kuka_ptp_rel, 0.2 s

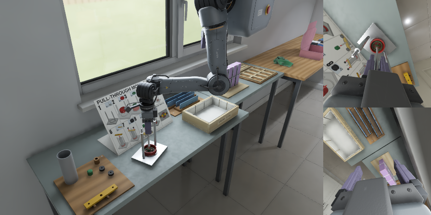R joints 88 54 -102 141 -82 -12 117, 289 -224 354, 0 0 -100, 86 -50 0, 94. L joints -16 -3 34 107 69 -96 120, 191 479 144, 0 0 -100, -68 73 0, 18. Torso joints 663. Base. Camera -438 1136 799, 55 -66 -51, -78 -63 -2

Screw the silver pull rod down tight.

R: PTP_REL {A1 -0.06, A2 0.00, A3 -0.04, A4 -0.06, A5 0.04, A6 -0.08, A7 -0.06}
L: PTP_REL {A1 0.15, A2 0.26, A3 -0.28, A4 -0.45, A5 1.02, A6 0.01, A7 24.98}
